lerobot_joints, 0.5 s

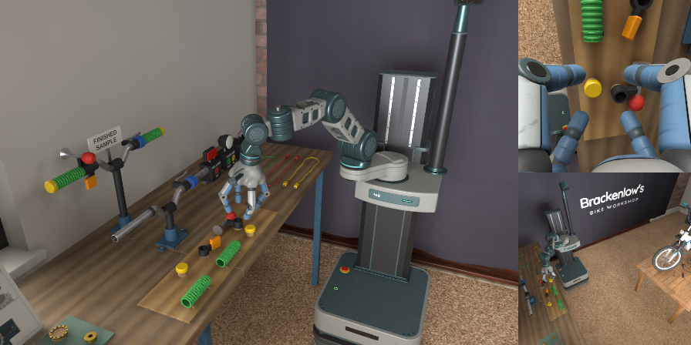R joints 38 -19 40 61 34 73 81, 621 -344 931, 0 -18 -98, -69 -71 12, 66, tips 0 -42 157, 43 0 158, 0 43 158, -42 0 158. Torso joints 515. Base. Camera 1612 204 1570, -81 -40 -42, -44 90 -2
{"j1.pos": 38.1, "j2.pos": -18.9, "j3.pos": 40.2, "j4.pos": 60.8, "j5.pos": 34.1, "j6.pos": 72.7, "j7.pos": 81.4, "grip.pos": 41, "thumb_x.pos": 0.0, "thumb_y.pos": -42.3, "thumb_z.pos": 157.3, "index_x.pos": 42.5, "index_y.pos": 0.0, "index_z.pos": 157.7, "middle_x.pos": 0.0, "middle_y.pos": 42.6, "middle_z.pos": 157.6, "ring_x.pos": -42.4, "ring_y.pos": 0.0, "ring_z.pos": 157.6, "t1.pos": 514.7, "forward.pos": 0.0, "left.pos": 0.0, "turn_left.pos": 0.0}

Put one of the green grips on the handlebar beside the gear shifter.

{"j1.pos": 38.5, "j2.pos": -19.2, "j3.pos": 39.6, "j4.pos": 61.5, "j5.pos": 33.7, "j6.pos": 72.6, "j7.pos": 81.8, "grip.pos": 41, "thumb_x.pos": 0.0, "thumb_y.pos": -42.4, "thumb_z.pos": 158.0, "index_x.pos": 42.2, "index_y.pos": 0.0, "index_z.pos": 157.7, "middle_x.pos": 0.0, "middle_y.pos": 42.2, "middle_z.pos": 157.5, "ring_x.pos": -42.5, "ring_y.pos": 0.0, "ring_z.pos": 157.6, "t1.pos": 514.7, "forward.pos": 95.1, "left.pos": 0.0, "turn_left.pos": 0.0}
